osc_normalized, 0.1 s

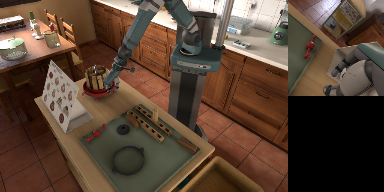R 482 -352 1023, -7 -1 -100, 80 -60 -4, 12, tips 15 27 124, 16 64 125, 6 44 73. Base. Camera 1263 148 1715, -72 -28 -63, -35 94 -2

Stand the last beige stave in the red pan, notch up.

[0.019, 0.176, 0.000, -0.003, -0.023, 0.061, 0.73, 0.000, 0.000, 0.000, 0.000, 0.000, 0.000, 0.000, 0.000, 0.000, 0.000, 0.000, 0.000]
